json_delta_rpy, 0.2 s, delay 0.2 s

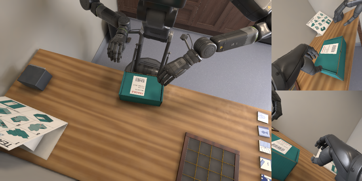R 376 -106 979, 80 9 -59, 58 8 81, 41, tips 15 19 124, 21 75 125, 4 75 125, -13 75 122, -28 77 110. L 405 148 975, 22 -22 -95, -68 66 -31, 36, tips 15 -21 124, 21 -72 126, 4 -72 125, -13 -73 122, -27 -75 109. Base. Camera 781 114 1590, -39 -12 -91, -31 95 1

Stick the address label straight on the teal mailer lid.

{"left": {"position": {"x": 0.4, "y": 0.1, "z": 0.3}, "grip": 0.43}}
